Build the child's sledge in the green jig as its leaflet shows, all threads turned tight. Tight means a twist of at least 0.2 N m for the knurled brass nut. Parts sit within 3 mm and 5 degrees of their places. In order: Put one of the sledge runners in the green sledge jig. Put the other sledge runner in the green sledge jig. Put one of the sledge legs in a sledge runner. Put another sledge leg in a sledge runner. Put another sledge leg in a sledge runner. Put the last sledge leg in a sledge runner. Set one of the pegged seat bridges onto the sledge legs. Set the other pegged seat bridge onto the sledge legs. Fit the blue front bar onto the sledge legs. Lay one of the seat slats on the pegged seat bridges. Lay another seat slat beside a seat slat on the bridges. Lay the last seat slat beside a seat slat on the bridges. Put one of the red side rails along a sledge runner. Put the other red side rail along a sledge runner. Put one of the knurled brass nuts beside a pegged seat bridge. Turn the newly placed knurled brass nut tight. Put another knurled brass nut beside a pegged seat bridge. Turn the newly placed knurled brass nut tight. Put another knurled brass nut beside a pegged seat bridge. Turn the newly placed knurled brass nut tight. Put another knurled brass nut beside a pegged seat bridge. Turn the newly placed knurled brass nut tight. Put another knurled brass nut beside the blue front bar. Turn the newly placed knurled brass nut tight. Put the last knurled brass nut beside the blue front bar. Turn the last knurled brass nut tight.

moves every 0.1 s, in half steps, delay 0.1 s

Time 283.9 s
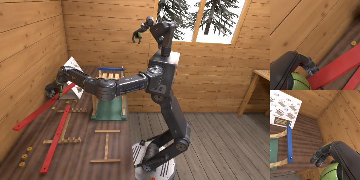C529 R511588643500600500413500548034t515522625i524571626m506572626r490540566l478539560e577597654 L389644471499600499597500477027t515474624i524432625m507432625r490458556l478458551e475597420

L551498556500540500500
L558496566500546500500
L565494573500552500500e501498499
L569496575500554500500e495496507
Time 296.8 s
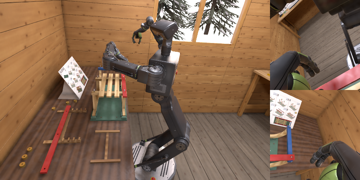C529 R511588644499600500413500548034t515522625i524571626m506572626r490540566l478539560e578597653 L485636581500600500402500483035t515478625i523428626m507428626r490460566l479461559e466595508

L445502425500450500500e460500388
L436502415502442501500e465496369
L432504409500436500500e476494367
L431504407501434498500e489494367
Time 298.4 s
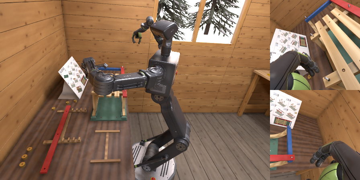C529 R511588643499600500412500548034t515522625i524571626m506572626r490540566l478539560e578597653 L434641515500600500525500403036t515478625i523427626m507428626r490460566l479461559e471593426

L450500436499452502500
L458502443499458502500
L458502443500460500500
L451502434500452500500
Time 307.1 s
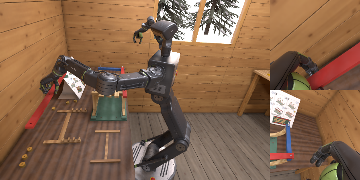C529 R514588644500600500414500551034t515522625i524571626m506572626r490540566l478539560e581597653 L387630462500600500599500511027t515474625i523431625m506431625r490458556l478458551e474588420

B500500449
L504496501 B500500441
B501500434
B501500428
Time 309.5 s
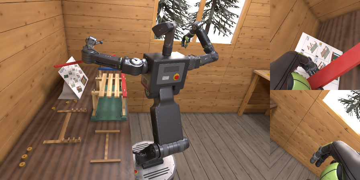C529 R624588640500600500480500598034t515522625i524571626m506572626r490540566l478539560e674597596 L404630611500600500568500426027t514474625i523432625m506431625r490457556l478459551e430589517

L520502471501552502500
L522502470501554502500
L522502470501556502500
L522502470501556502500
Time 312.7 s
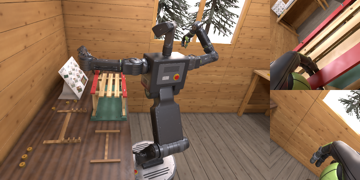C529 R624588640500600500480500598034t515522625i524571626m506572626r490540566l478539560e674597596 L429647577500600506400501490027t515474625i523431625m506431625r490457556l478459551e429598506

hold
L503496501t500487497m500505499
hold
hold
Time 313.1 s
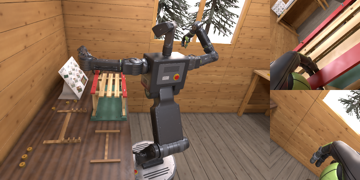C529 R624588640500600500480500598034t515522625i524571626m506572626r490540566l478539560e674597596 L429647577500600506400501490027t515474625i523431625m506431626r490457556l478459551e429598506

hold
L500506500497500499500
L500514500495498498500
L500514500
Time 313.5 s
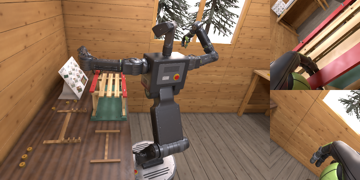C529 R624588640500600500480500598034t515522625i524571626m506572626r490540566l478539560e674597596 L429648578501600505401501490027t514474624i523431625m506431626r490457556l478459551e429598507

L502508499498500501500
L502506499
L501506497
L501504497
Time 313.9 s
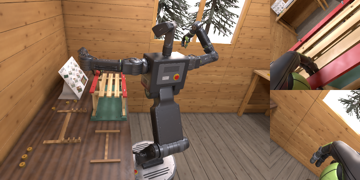C529 R624588640500600500480500598034t515522625i524571626m506572626r490540566l478539560e674597596 L429651578501600504401501490027t514474624i523431625m506431626r490457556l478459551e429598508

hold
hold
hold
L503490496502498499500
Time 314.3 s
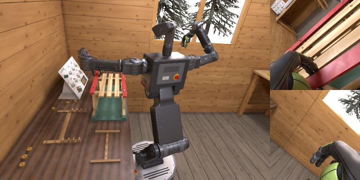C529 R624588640500600500480500598034t515522625i524571626m506572626r490540566l478539560e674597596 L429651578501600504401501490027t514474624i523431625m506431626r490457556l478459551e429599508

L503486496504498500500
L501484497504498500500t502488497m500507498
L502488499504496500500
L502496499
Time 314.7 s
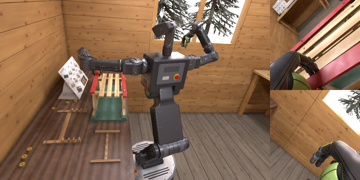C529 R624588640500600500480500598034t515522625i524571626m506572626r490540566l478539560e674597596 L429649578501600506401502488027t514474624i523431625m507431626r490457556l478459551e429598507

L501504497
L501508497
L501508497
hold
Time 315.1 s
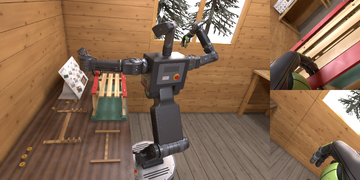C529 R624588640500600500480500598034t515522625i524571626m506572626r490540566l478539560e674597596 L429651578501600507401502487027t515474625i523431625m507431626r490457556l478459551e429599506

hold
hold
L502492499503504501500
L502490499504508500500
L504492498504508500500
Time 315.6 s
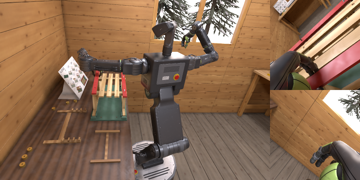C529 R624588640500600500480500598034t515522625i524571626m506572626r490540566l478539560e674597596 L429651578501600507401502488027t515474625i523431625m507431626r490457556l478459551e429599506

L504498498
L502502499
L501502497500498500500
L501500497
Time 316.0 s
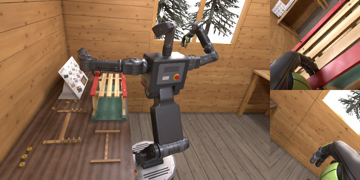C529 R624588640500600500480500598034t515522625i524571626m506572626r490540566l478539560e674597596 L429651578501600509400502492027t515474625i523431625m507431626r490457556l478459551e429599506

hold
hold
L502502499496500500500
L501508502491500500500
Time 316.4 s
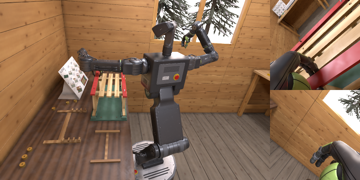C529 R624588640500600500480500598034t515522625i524571626m506572626r490540566l478539560e674597596 L429651578501600509400502491027t515474625i523431625m507431626r490457556l478459551e429599506

L501512502491500500500
L503512501494500501500
L502506499
L501500497
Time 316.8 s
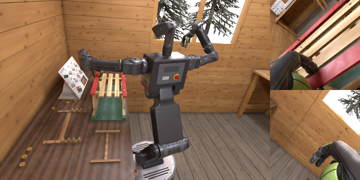C529 R624588640500600500480500598034t515522625i524571626m506572626r490540566l478539560e674597596 L429654578501600503400501491027t515474625i523431625m507431626r490457556l478459551e429599509

hold
hold
L502506499499500498500
L502514499496500497500
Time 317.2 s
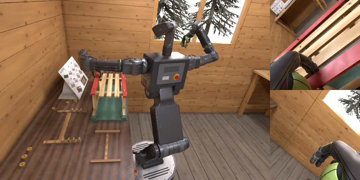C529 R624588640500600500480500598034t515522625i524571626m506572626r490540566l478539560e674597596 L429654578501600503400501491027t515474625i523431625m507431626r490457556l478459551e429600509

L502516499
L502512499
L502510499
L501508497
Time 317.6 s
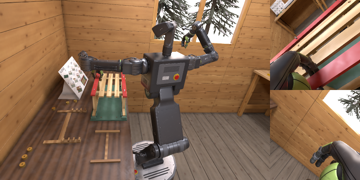C529 R623588640500600500480500598034t515522625i524571626m506572626r490540566l478539560e674597596 L429658578502600501400502491027t515474625i523431625m507431626r490457556l478459551e429601510

L501504497
L504502498t500490498i500504499m500504498
Lt500497500i500501500m500501500
Lt500501500i500499500m500499500
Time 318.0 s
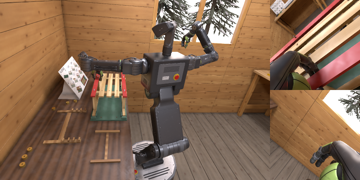C529 R623588640500600500480500598034t515522625i524571626m506572626r490540566l478539560e674597596 L429659578502600502400503490027t515474625i523432625m507432626r490457556l478459551e429601510

Lt500503500i500496500m500496500
Lt500503500i500496500m500495500
Li500498500
Lm500495501
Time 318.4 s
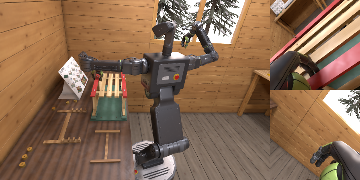C529 R623588640500600500480500598034t515522625i524571626m506572626r490540566l478539560e674597596 L429659578502600502400503490032t515478625i524428625m507432625r490457556l478459551e429601510

Lm500494501
Lm500493501
hold
Lm500493501
hold
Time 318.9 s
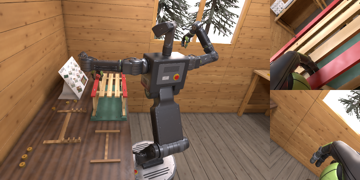C529 R623588640500600500480500598034t515522625i524571626m506572626r490540566l478539560e674597596 L429659578502600502400503490035t515478625i524428625m507429625r490457556l478459551e429601510

Lm500493501
hold
Lm500493501
L504496498
L504482498m500493501
L504462500
L504446500
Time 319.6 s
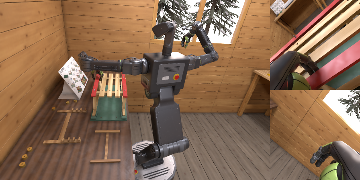C529 R623588640500600500480500598034t515522625i524571626m506572626r490540566l478539560e674597596 L429658578502600501400503490037t515479625i524428625m507426626r490457556l478459551e429601510

L502438499499500503500m500503499r500501502l500501501e502480499
L501428497t500500499m500505499r500500504l501502505e501476502
L501424497498500501500m500505499r500501505l501501504
L501438497498500501500m500503500r500501503l501502504
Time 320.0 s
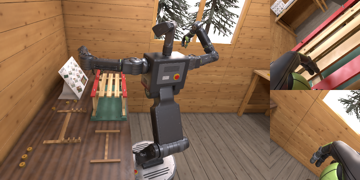C529 R624588640500600500480500598034t515522625i524571626m506572626r490540566l478539560e675597596 L429645578501600501400501490037t515479625i524428625m507425626r490458558l478460552e429597510

L502456499499500503500r500503504l501501504
L502478499m500501500r500502504
Ll500499503
Lr500500502l500500502
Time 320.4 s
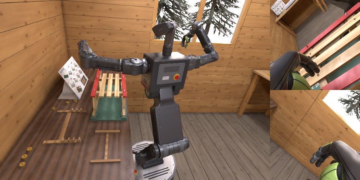C529 R624588640500600500480500598034t515522625i524571626m506572626r490540566l478539560e674597596 L429636578500600501400500490036t515479624i524428625m507427626r490460563l479461558e429595510

L501498497r500500502
L500498496500498500500l500500501
L491504491500484500500
L479512486500468500500
